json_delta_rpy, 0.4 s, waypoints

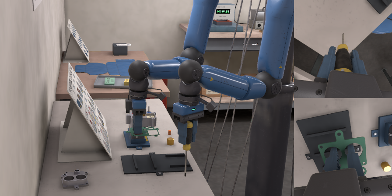R 471 -54 123, 1 0 -100, -31 -95 -1, 19. L 420 216 177, 0 0 -100, -98 -20 0, 29. Base. Camera 1160 1408 746, -42 -86 -30, -90 44 2

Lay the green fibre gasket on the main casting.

{"right": {"position": {"x": -56.7, "y": -129.8, "z": 33.8}, "rotation": {"roll": -0.3, "pitch": 0.7, "yaw": -0.5}, "grip": 0.18}, "left": {"position": {"x": 0.1, "y": -0.4, "z": 0.2}, "rotation": {"roll": 0.1, "pitch": 0.0, "yaw": 0.0}, "grip": 0.00}, "base": {"forward": 0.0, "left": 0.1, "turn_left": 0.0}}
